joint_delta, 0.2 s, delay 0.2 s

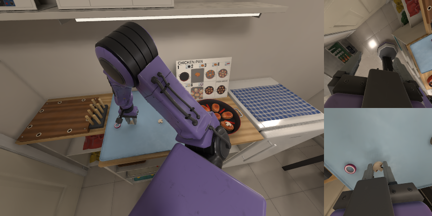R joints 141 -10 -9 111 36 -39 46, 471 -265 48, 0 0 -100, -85 -53 0, 30. L joints 151 44 50 78 -2 -135 75, 493 320 405, 0 0 -100, 0 -100 0, 94. Torso joints 749. Base. Head -54 49. Camera 97 -63 612, 38 -54 -75, -81 -58 0

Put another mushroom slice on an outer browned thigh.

R618596427613390506293497 L499499500499500500500500 B500500500
